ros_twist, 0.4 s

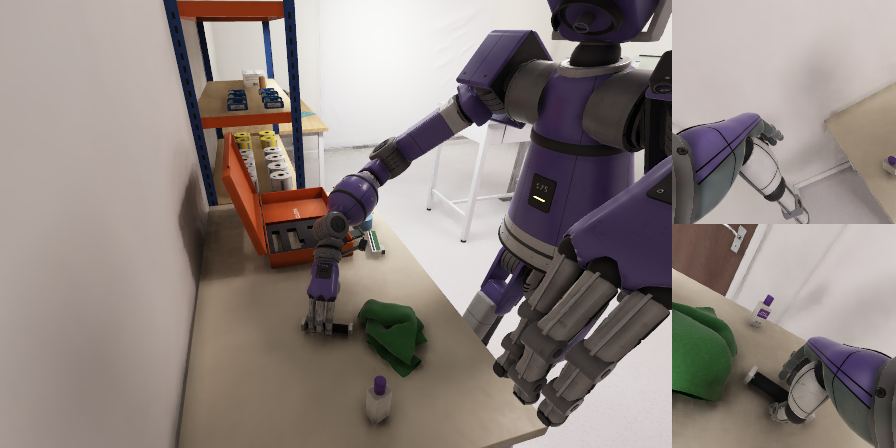R 491 -84 22, 14 23 -96, 49 83 27, 36, tips 15 21 124, 21 72 126, 4 72 125, -12 73 122. L 461 345 412, 0 0 -100, -100 0 0, 96, tips 15 12 123, 21 -106 124, 4 -106 125, -13 -107 122. Base. Camera 675 431 599, -32 -80 -50, -93 38 -1

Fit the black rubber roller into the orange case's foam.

right_twist: {linear: {x: 0.000, y: 0.000, z: 0.000}, angular: {x: 0.00, y: 0.00, z: 0.00}}
right_gripper: {position: 0.013}
right_thumb: {thumb_x: 0.000, thumb_y: 0.011, thumb_z: -0.002}
right_index: {index_x: 0.000, index_y: -0.015, index_z: -0.001}
right_middle: {middle_x: 0.000, middle_y: -0.013, middle_z: -0.001}
right_ring: {ring_x: 0.000, ring_y: -0.022, ring_z: 0.000}
left_twist: {linear: {x: 0.000, y: 0.000, z: 0.000}, angular: {x: 0.00, y: 0.00, z: 0.00}}
left_gripper: {position: 0.096}
left_thumb: {thumb_x: 0.000, thumb_y: 0.000, thumb_z: 0.000}
left_index: {index_x: 0.000, index_y: 0.000, index_z: 0.000}
left_middle: {middle_x: 0.000, middle_y: 0.000, middle_z: 0.000}
left_ring: {ring_x: 0.000, ring_y: 0.000, ring_z: 0.000}
cmd_vel: {linear: {x: 0.000, y: 0.000}, angular: {z: 0.000}}
